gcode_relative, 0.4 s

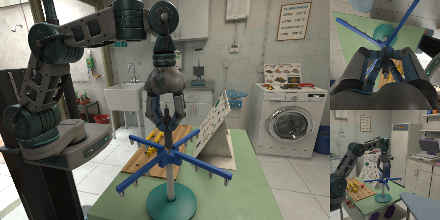R 555 -105 292, 0 0 -100, -81 59 0, 18, tips 0 -18 156, 18 0 157, 0 19 157, -18 0 157. Base. Camera 676 -520 471, -28 91 -30, 96 28 -5

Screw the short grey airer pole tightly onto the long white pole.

G91 G1 X1.7 Y-2.2 Z-5.6 A-0.1 B0.5 C14.2 S2.6
